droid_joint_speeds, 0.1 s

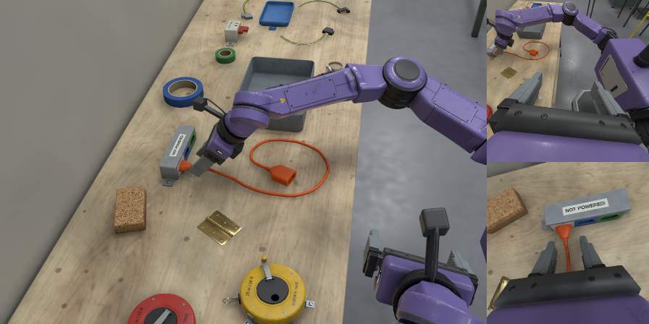R joints 114 34 67 65 68 71 21, 745 -277 36, 61 -9 -79, -13 -99 0, 46. L joints 132 65 91 102 133 95 -79, 370 137 275, -11 -85 -51, -97 19 -12, 94. Torso joints 525. Camera 524 555 827, 10 -72 -68, -99 -9 -5

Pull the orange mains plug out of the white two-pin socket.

[-0.18, -0.26, 0.06, -0.49, 0.12, -0.08, -0.20, 0.51, 0.00, 0.00, 0.00, 0.00, 0.00, 0.00, 0.00, 0.00, 0.000]
